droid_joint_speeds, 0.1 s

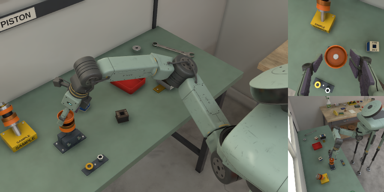R joints 22 108 -70 95 -89 93 52, 739 270 153, 37 17 -91, 40 -92 0, 69. Torso joints 598. Base. Camera 28 649 978, 50 -53 -69, -70 -71 4

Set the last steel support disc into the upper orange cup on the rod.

[-0.03, 0.10, 0.08, -0.12, 0.09, 0.08, -0.06, 0.46, 0.001, 0.000, 0.000, 0.00]
